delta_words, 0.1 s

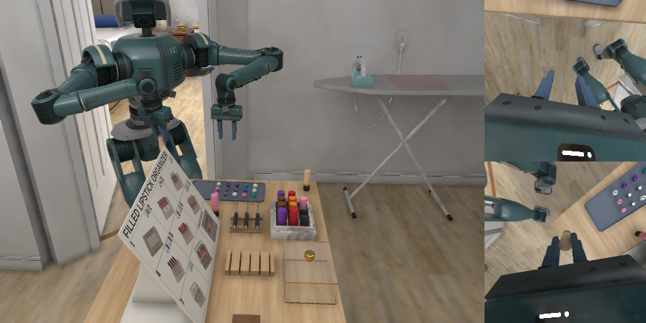R -285 548 1299, 11 98 19, 88 0 -48, 22. L -65 604 1442, 0 100 0, -97 -1 23, 42. Base. Camera 736, -1 44 90, 100 1 0

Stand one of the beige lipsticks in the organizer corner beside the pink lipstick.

R right 0 close 9 L right 0 B501526483
